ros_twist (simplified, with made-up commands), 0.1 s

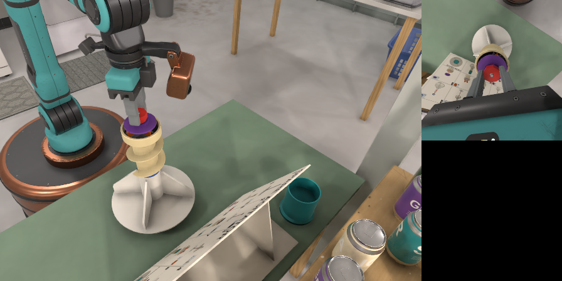R 702 -146 329, 0 0 -100, -43 90 0, 33. Base. Camera 1092 -475 724, -39 61 -69, 84 55 2

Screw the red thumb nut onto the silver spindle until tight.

twist: {linear: {x: 0.000, y: 0.000, z: 0.000}, angular: {x: 0.00, y: 0.00, z: -0.68}}
gripper: {position: 0.030}
cmd_vel: {linear: {x: 0.000, y: 0.000}, angular: {z: 0.00}}
